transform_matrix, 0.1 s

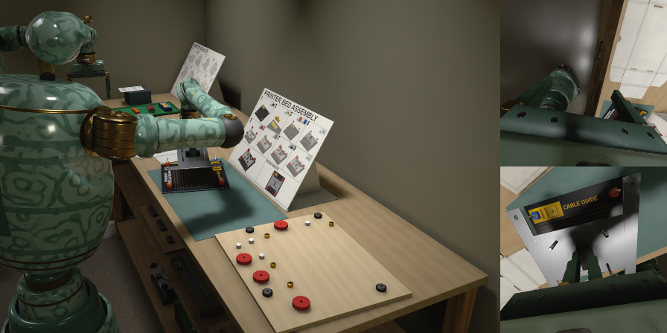R 523 -116 94, 0 0 -100, -75 -66 0, 13. L 463 286 239, 0 0 -100, 78 -62 0, 110. Base. Camera -658 -1074 720, 78 48 -41, 53 -85 1
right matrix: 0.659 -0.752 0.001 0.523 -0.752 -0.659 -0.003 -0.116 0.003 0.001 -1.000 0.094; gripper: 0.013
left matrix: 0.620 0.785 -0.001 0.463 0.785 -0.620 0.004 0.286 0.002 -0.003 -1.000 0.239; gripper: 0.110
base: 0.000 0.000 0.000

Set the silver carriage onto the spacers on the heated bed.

right matrix: 0.673 -0.739 0.001 0.523 -0.739 -0.673 0.007 -0.117 -0.005 -0.006 -1.000 0.075; gripper: 0.000
left matrix: 0.620 0.785 -0.001 0.463 0.785 -0.620 0.003 0.286 0.002 -0.003 -1.000 0.239
